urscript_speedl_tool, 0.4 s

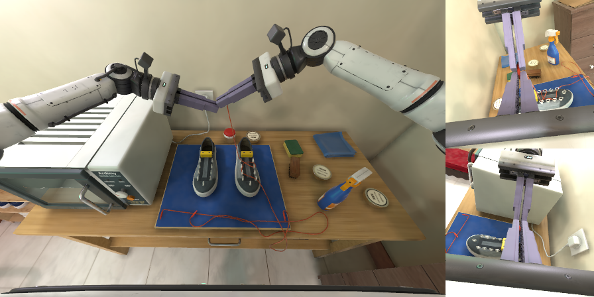R -3 259 415, -82 57 9, 1 -14 99, 4. L -26 279 419, 93 35 4, -1 14 -99, 5. Base. Head 0 49. Camera 609, 0 75 66, 100 0 0

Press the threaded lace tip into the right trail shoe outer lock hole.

speedl(in_tool([0.000, 0.001, 0.001, 0.00, 0.00, 0.00]), a=5) # right
rq_move(255) # right
speedl(in_tool([-0.002, 0.000, 0.000, 0.00, 0.00, 0.00]), a=5) # left
rq_move(216) # left
set_base([0.000, 0.000, 0.000])
set_head([0.00, 0.00])
